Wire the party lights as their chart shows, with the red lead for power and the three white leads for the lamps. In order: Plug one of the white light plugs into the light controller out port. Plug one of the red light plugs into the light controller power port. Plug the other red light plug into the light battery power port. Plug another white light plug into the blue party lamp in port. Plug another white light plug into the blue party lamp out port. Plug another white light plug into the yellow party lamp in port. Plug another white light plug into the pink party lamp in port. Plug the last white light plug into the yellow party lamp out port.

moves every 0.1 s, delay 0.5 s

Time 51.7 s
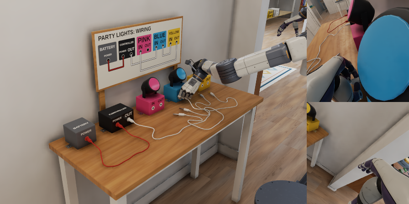C525 R709598712500600500426500567096t515488623i521606624m504606625r487607622l472604602e782606674 L538669629473593523559497581001t514465605i519443606m507455562r490457556l478458550e581604560

Lt503486492i502513492
Lt502489494i501511494
Lt502487493i502512493
Lt502485491i503514491
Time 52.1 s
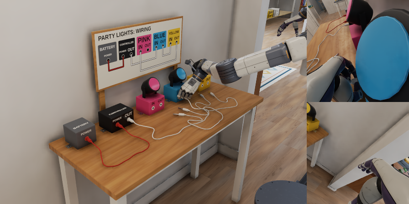C525 R709598712500600500426500567096t515488623i521606624m504606625r487607622l472604602e782606674 L538669629473593525561497579001t515465605i519443607m507455562r490457556l478458550e581604560

L501500499t502489495i502510495
L500499500t500497499i500503499
L499499502t500502500i500499500
Lt500504500i499497500
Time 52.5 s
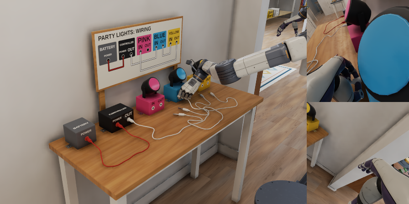C525 R709598712500600500426500567096t515488623i521606624m504606625r487607622l472604602e782606674 L538669629474593525563497577001t517465605i518443607m507455562r490457556l478458550e580604557

Lt500506500i499493499m500500501r500500501l500500501
Lt500509501i498488500m500501505r500502504l500502504
L500497500t501507501i499491500m500501506r500501503l501503504
L502489499m500500506r500502506l500501503
L507482497t501501500m500500506l500500502
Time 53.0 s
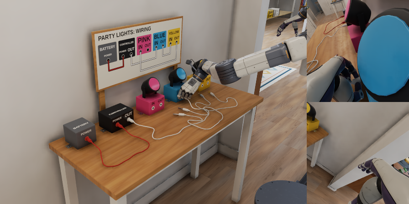C525 R709598712500600500426500567096t515488623i521606624m504606625r487607622l472604602e782606674 L538669629474593525563497577002t516466606i518442608m507455562r490457556l478458550e580604558

L521481497m500500505r500500504l500500502e494492492
L534483498500502500500m500501504r500500502
L542489504500507500500r500500502l501500502
L542494510500512500500r500500502
